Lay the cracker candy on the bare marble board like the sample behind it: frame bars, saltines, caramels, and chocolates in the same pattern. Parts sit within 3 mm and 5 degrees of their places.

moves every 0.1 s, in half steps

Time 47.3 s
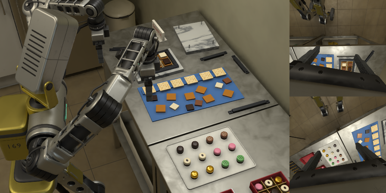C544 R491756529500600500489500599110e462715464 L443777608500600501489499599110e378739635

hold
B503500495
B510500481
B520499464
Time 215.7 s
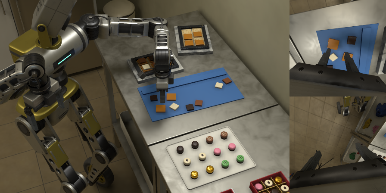C544 R410756497500600500560500580110e346732489 L505819579500600501505499600044e503779651

L483536465498502501500
L494528487
L499512496
hold
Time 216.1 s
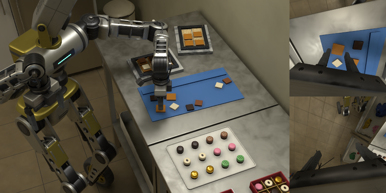C544 R410756497500600500560500580110e346732489 L504824576500600500505500600044e503781647

hold
hold
L499510498500500500504
L496520498
L497522500
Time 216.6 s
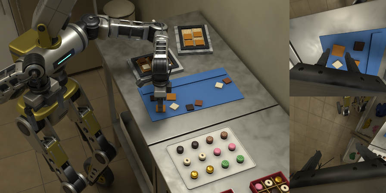C544 R410756497500600500560500580110e345732489 L503826576500600500505500600048e503782647

L500520500
L500516500
L500508500
L500502500
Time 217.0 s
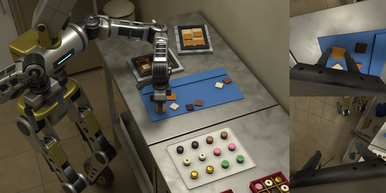C544 R410756497500600500560500580110e345732489 L503829576500600500505500600048e502784647

hold
hold
L500500500500500500496
hold
L500500500500500500496
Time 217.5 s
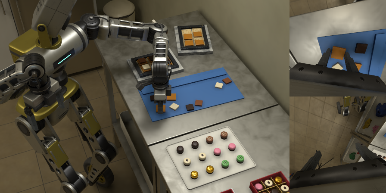C544 R410756497500600500560500580110e345732489 L503829576500600500505500600040e502784647

hold
L500500500500500500496
hold
L500494500
L500482500
L500464503
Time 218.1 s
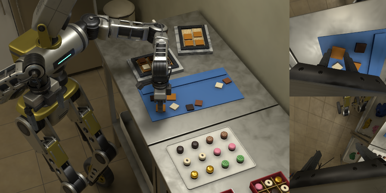C544 R410756497500600500560500580110e345732489 L503827576500600500505500600040e503783647

L502444509
L509444532
L519462565500498500500
L526482591
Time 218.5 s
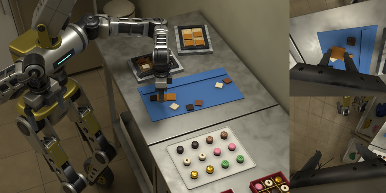C544 R410756497500600500560500580110e345732489 L505817583500600500505500600040e503779653

L528494603500498500500
L528500606
L529500604500498500500
L529500604
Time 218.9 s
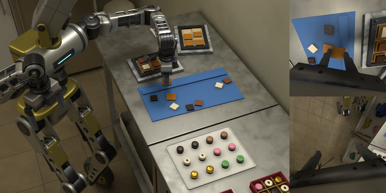C544 R410756497500600500560500580110e345732489 L512816606500600499503501600040e496776675

L529500604501498502500
L529500604
L529500604502498499500
L529500604
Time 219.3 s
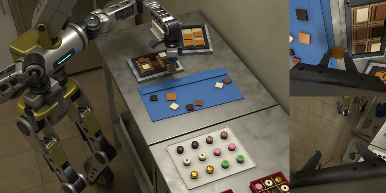C544 R410756497500600500560500580110e345732489 L518816629500600500502500600040e484770693

L529500604500498500500
L529500604
L529500604500498500500
L529500604502496499500e460486530
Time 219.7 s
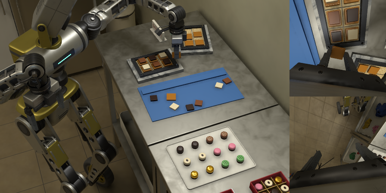C544 R410756497500600500560500580110e345732489 L525816653500600499501501600040e473763703

L529500604e467492520
L531500603e473488515
L529502604500498500500
L529500604
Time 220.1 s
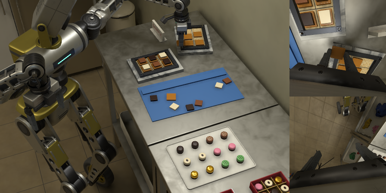C544 R410756497500600500560500580110e345732489 L531816676500600499499501600040e466761706

L529500604
L528500603502498499500
L528500603
L526508588
